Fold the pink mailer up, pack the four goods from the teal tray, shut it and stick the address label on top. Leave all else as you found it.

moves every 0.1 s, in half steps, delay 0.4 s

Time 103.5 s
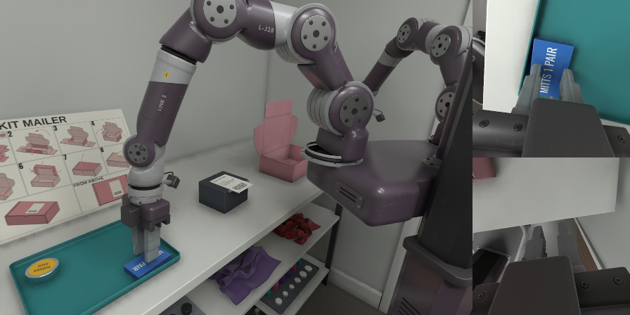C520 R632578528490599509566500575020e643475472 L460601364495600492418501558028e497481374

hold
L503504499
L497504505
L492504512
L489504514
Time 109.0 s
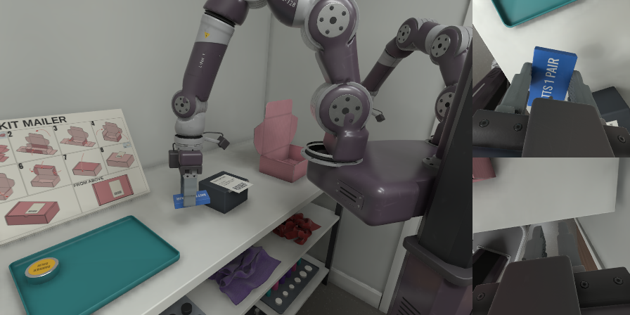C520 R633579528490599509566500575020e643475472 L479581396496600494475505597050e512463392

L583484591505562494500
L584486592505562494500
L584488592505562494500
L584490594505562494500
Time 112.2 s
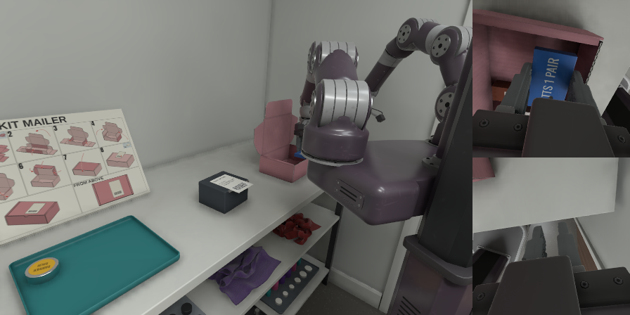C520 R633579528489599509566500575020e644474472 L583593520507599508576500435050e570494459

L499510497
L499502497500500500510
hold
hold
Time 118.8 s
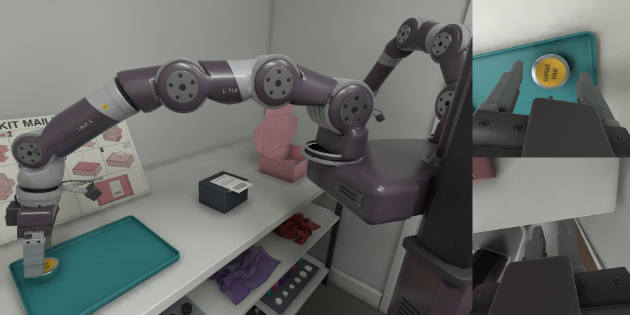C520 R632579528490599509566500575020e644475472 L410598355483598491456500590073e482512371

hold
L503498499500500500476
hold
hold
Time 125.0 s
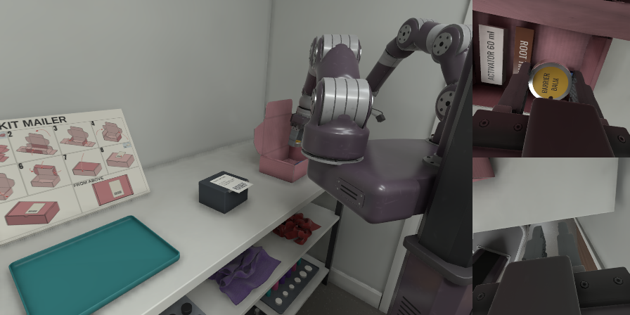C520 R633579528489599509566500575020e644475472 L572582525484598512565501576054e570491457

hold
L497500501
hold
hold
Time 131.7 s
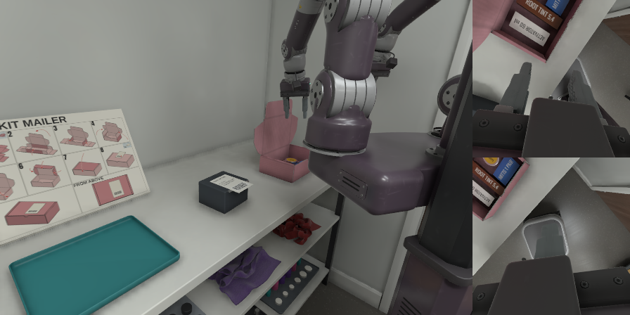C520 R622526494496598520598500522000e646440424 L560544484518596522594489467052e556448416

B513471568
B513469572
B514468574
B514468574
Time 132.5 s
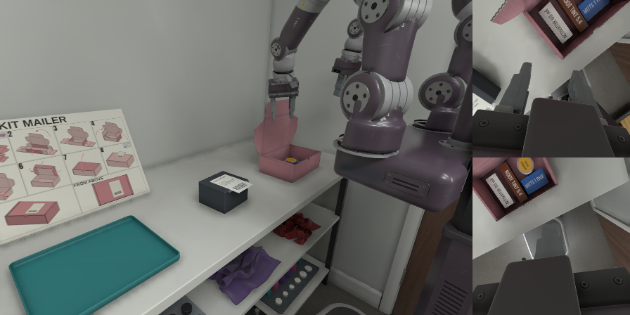C520 R601526509489598518585500553000e647440451 L546544479510596527599489500052e564448414

B507484537
B504489526
B502495512
hold
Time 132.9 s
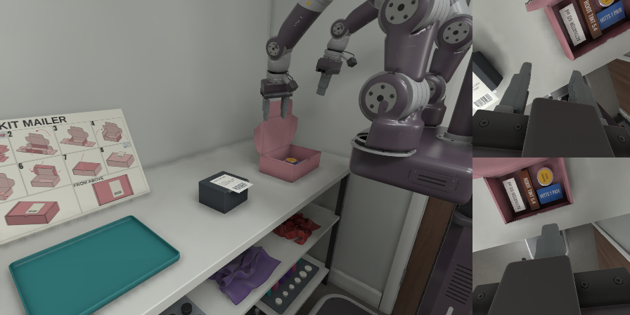C520 R587526514486598515572500569000e643440466 L539544474505596528597489520052e570448413

hold
hold
hold
R461500521
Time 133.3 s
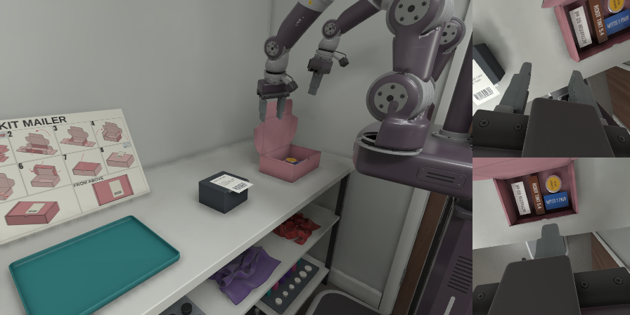C520 R580527516485598514566500575000e641440472 L536544472502596528595489528052e572448414

R420502541
R409504545
R417504542
R429504537501498503500
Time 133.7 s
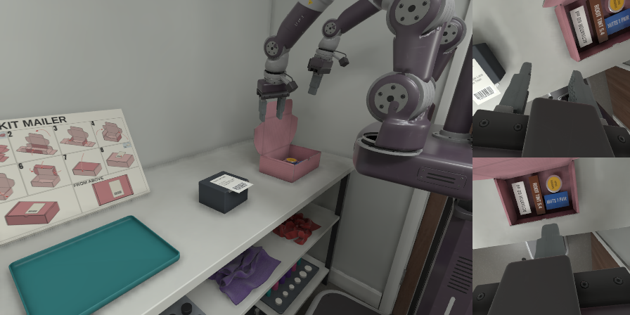C520 R580526515485598514566500575000e641440472 L536544471502596528595489528052e572448414

R442506532501498503500
R465516523500500500500
R482528514499500497500
R493528505498500499500
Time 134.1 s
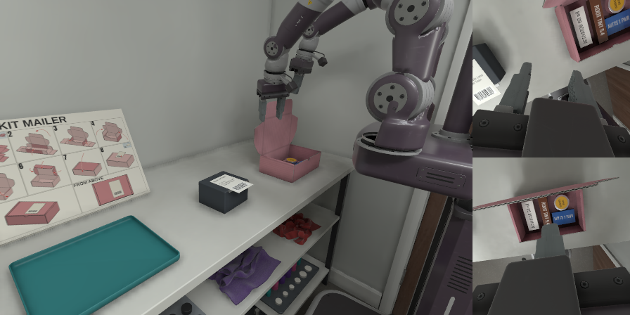C520 R562527525485598513566500575000e624445482 L535544471502596528595489528052e572448414

R501520498498500499500
R507516495
R509512491
R512510488
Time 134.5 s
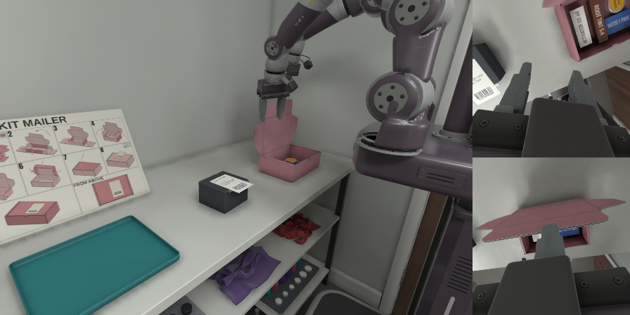C520 R553531530487598512566500575000e615450488 L536544471502596528595490528052e572448413

R516512485
R520516481
R527520477
R531526473
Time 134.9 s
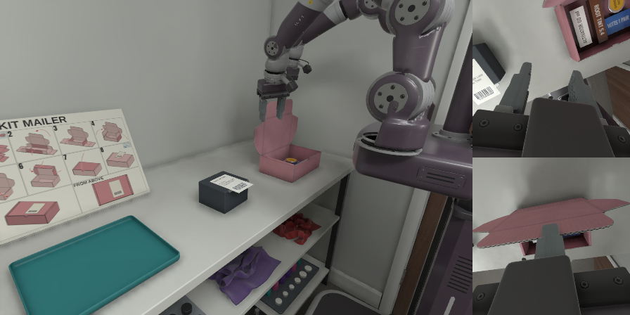C520 R554534530487598512566500575000e614450489 L536544471502596528595489528052e572448414

R532534471
R528546474
R524556478
R517554484497500496500
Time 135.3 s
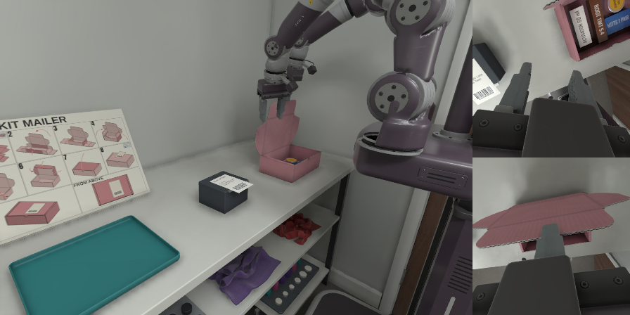C520 R558535526486598512566500575000e618448486 L536544471502596528595489528052e572448414

R513550486497500496500
R511550490495500496500
R504548495493500492500
R496542505
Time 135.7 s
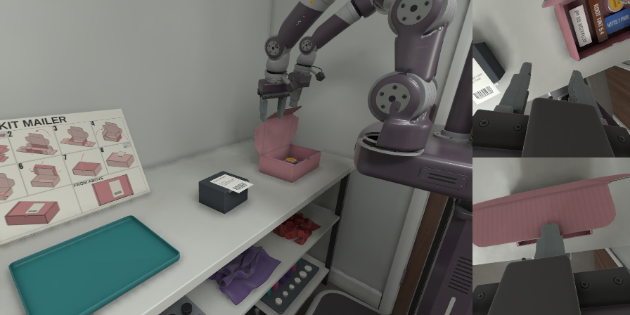C520 R564542521487598512566500575000e621448484 L536544471502596528595490528052e572448414

R489534510
R492522507498500499500
R500508500
R523492480502500501500
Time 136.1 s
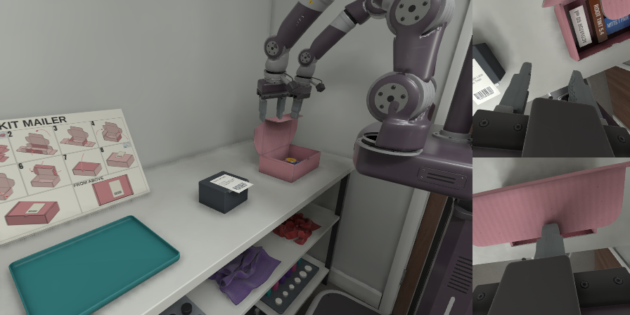C520 R566552519491599508566500575000e616451486 L536544471502596528595490528052e572448414

R545484466503498504500
R561480485500490504500
R569482518497482505500
R578486551494476508500
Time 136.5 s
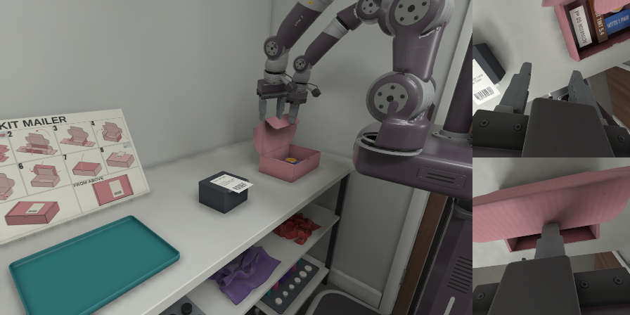C520 R564557520492599506566500575000e613454489 L535544471502596528595489528052e572448414

R584486574494470508514 L500500504500502500500
R566484579498462508500e527486542 L494502517499512502500e498504504
R541484575501454507528e506490529 L484504532498522504500e479516530
R521486572502448505500e502512550 L472508549497528505500e482510523
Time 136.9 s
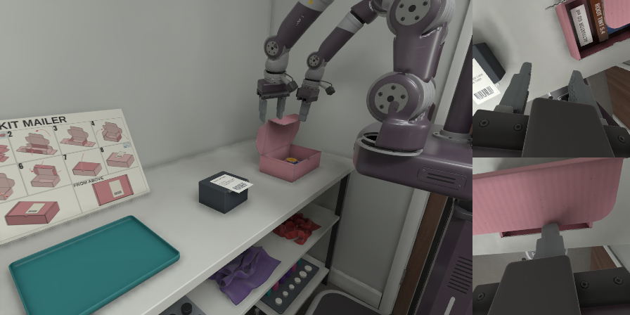C520 R576553518488599506560502580000e623449485 L536544471502596528595489528052e572448414

R504486575502446505512e499510530 L468512562497530505500e464532551
R483490567504448506500e485526555 L472512567498530504500e477522533
R464498556504450506509 L480514564500528504500e473538551
R441506545505450504500e484520528 L489516564500526504500e477536553
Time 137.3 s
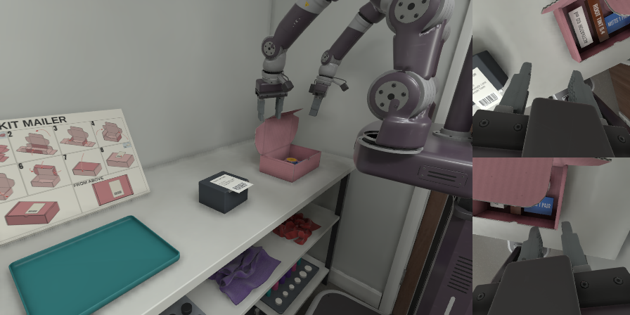C520 R590550534480598499534508594031e630447493 L534545475504596527598491520052e569450417

R425510535507454503500 L498518559500522504500
R448508520505474503500 L501512534501514503500
R482502505
L504496497
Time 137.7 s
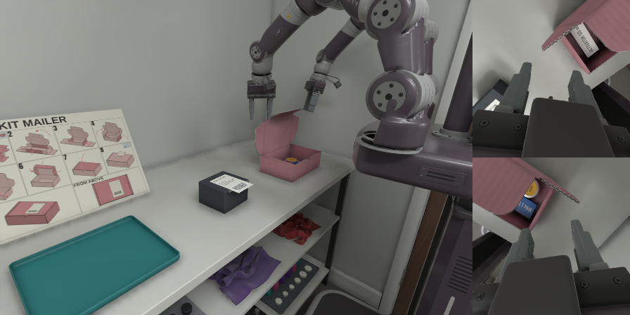C520 R586548549477597491494507600052e627453505 L528548490506597524600494497052e562457428

hold
R500498496500500500500
hold
L496500498
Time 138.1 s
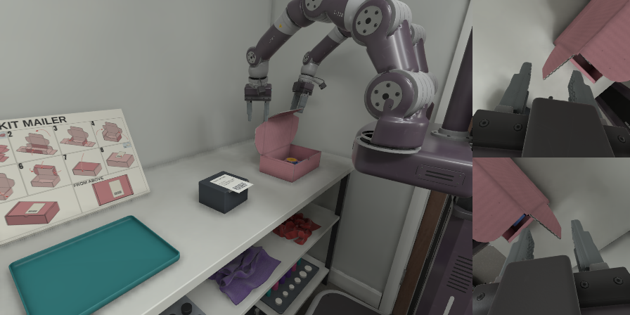C520 R576551555478597489473504596052e621459511 L528551498507597523599496486052e560462435

L496500498
hold
hold
R501498498
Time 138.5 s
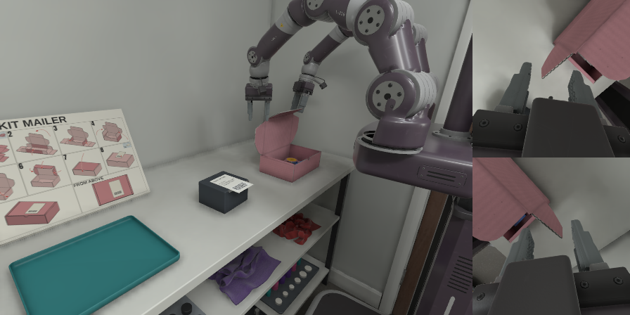C520 R576550554478597490473504596052e621459510 L528551498507597523599496486052e560462435

L501498498
R504508497 L505508498
R506524496 L509526500
R504536495 L511538501
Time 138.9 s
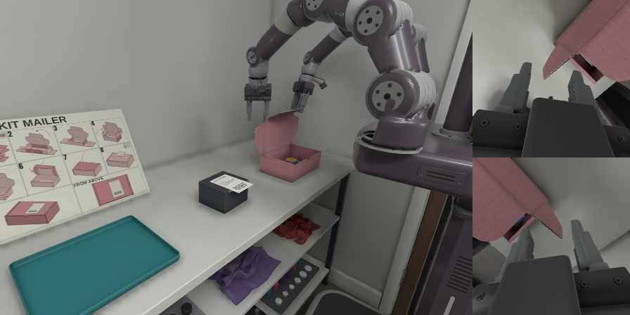C520 R576550554478597490473504596052e621459510 L527551498507597523599496486052e559462435

R503540495 L506540501
R502538496500500500497 L503536499
R501534498 L503534499
R501526498500512500476 L502526496501488498474
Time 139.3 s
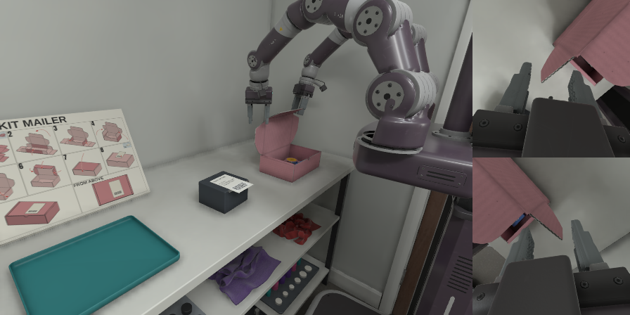C520 R577554554478597490473504596052e620460511 L529555499507597523599496486052e559463436

R504512497496532500500 L500510496502468496500
R508500493493544501495 L505500489502454492477
R516498485492548498500 L516498485500452491500
R518498477490550497495 L521498484500450491496
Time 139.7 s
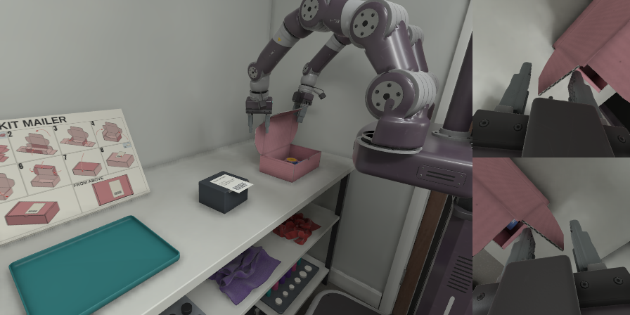C520 R577563554478597489474505596034e619464514 L529563499507597523599496487052e558468438

R514498476489550499500 L524498487501450489500
R512498475491552500500 L525498490501448489496
R509498473488552501500 L528500493503448490500
R506500470488550501495 L529500496503450488495
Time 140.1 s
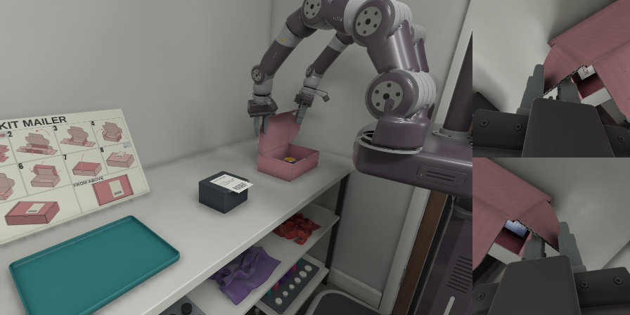C520 R578563552475597492506510599019e620463513 L531564498504597526597490520020e559466437

R504498469487550500500 L530500499502450486500
R500498469486552502504 L530500503504448487504
R492498470485552504500 L527500509504448487500
R490498471484552506492 L527500513505450485500
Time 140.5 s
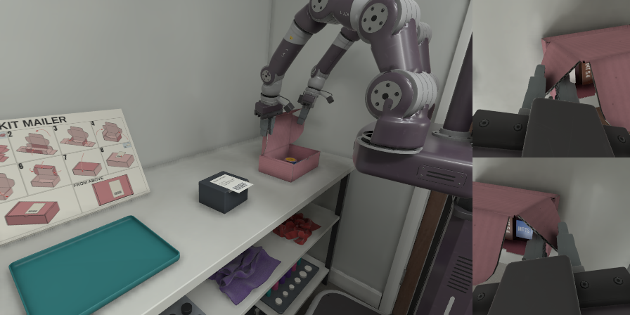C520 R580564547472596495542517589019e622459509 L537564497500596528582483555018e563463436

R485498471484550506500 L526500515508450484504
R487498476487542505500 L523500513506458487500
R493500483 L514500509502478492500
R500500496500494500500 L503502499498502499490
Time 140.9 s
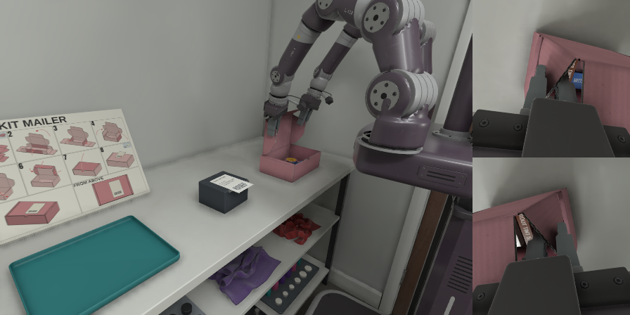C520 R579564540470595498571524566016e622456505 L543564499497595530555476580017e567461437

R512502508506470496510 L489502486494526504500
R519502520510456494508 L477502478492542507510
R518500527510450494500 L472502475492548507509
R514496531511450496508 L470502479495550506523
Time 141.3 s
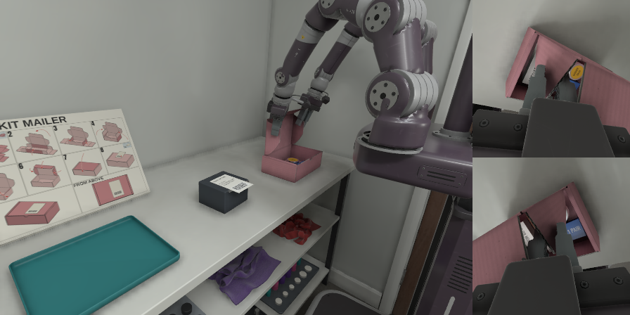C520 R578563538467594498582530549016e622455503 L546564500497594534537470588018e569460437

R509496531509452495500 L470500483495550506500
R508484524506462496505 L476486486496540505518
R507466512504476497500 L486466489497524501500
R507450503502484496505 L494450488499514502505
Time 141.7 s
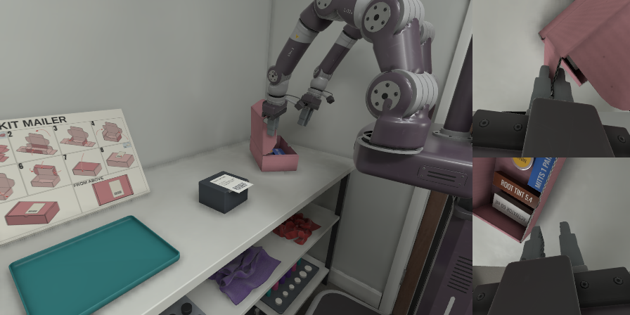C520 R581564543472596494561523576025e623457507 L541564496501596528566478572007e566461436

R506438501501488498500 L498438490499512502500
R504450500501492498500 L499450493498508499500
R503476499 L497476496498504499500
L499496497
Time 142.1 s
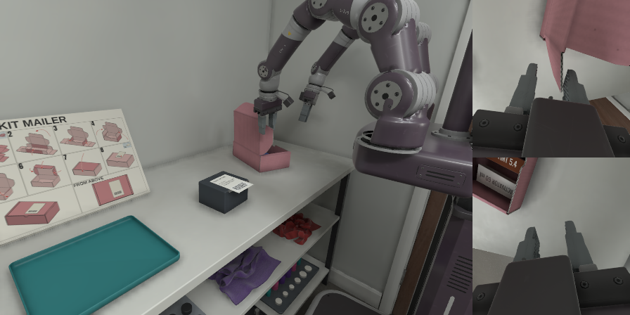C520 R583559548476597490540519590042e623458509 L536559494506597525583482553042e563461434

hold
hold
hold
hold
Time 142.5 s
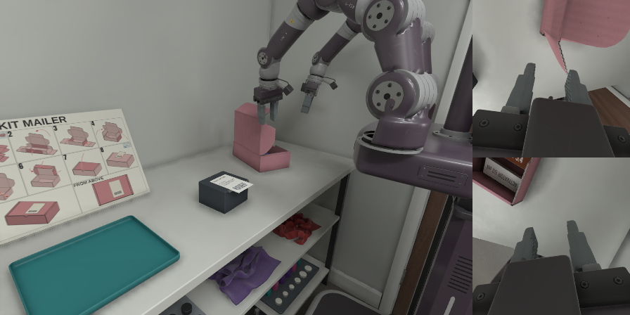C520 R584551548478597490536518592042e625454506 L536551493507597523586482548042e564457431

R499498497 L504496497
R499498497
hold
hold
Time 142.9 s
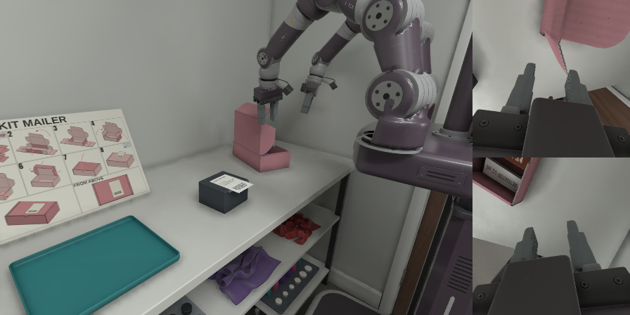C520 R584551548478597490536518592042e625454506 L536551493507597523586482548042e564457431

R501496498501502498469 L533494505495476497492
R504494500502504496460 L566490514487450496500
R512488503505510494470 L581488517485442495500
R517482506507518490500 L579490516487442496500
R521478508508524488500 L571504519487442498500
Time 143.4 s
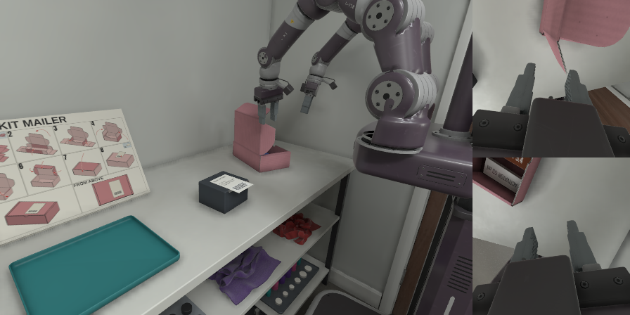C520 R584551548478597490536518592042e625454506 L536551493507597523586482548042e565457431

R522478509509526486500 L563524521487442498500
R523476511511526486500 L549544528489442499500
R523474511511524486500 L532558531491440500500
R513482504506514492500 L516564528492440503500
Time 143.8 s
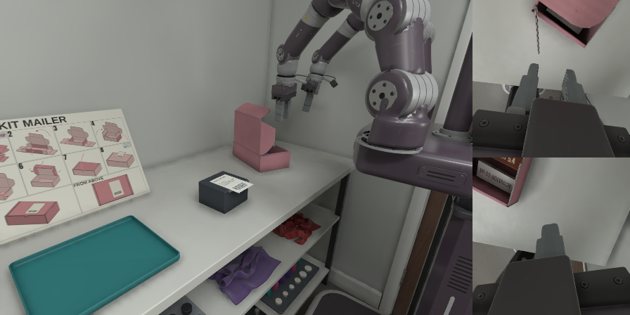C520 R586549550482598494544513589000e626452504 L552549497502599515558487580034e574455434

R503492499 L500566527493442505500
L488566525495442506500
L477568524497442507500
L474570530498448508500
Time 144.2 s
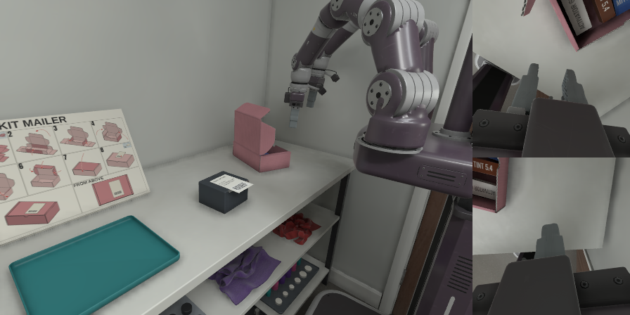C520 R591544552492600505562501579000e627449500 L563558503497600505517495598034e579462444

R502498496 L477568533498456508500
L487544523500474504500
hold
hold
